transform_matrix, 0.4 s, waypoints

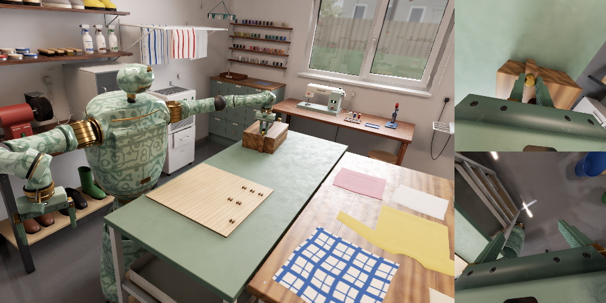R 432 -527 174, 1 0 -100, -21 -98 0, 110. L 378 708 138, 0 0 -100, -98 -22 0, 22. Base. Camera 1200 -743 757, -54 73 -42, 78 62 7
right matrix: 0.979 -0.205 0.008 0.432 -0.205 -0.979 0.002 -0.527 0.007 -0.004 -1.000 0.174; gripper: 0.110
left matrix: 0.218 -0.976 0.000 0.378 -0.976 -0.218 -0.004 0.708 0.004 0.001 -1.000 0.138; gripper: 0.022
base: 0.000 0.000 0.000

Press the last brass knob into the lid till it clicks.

right matrix: 0.979 -0.205 0.007 0.432 -0.205 -0.979 0.002 -0.527 0.007 -0.004 -1.000 0.174
left matrix: 0.218 -0.976 0.000 0.377 -0.976 -0.218 -0.003 0.708 0.003 0.000 -1.000 0.133; gripper: 0.014
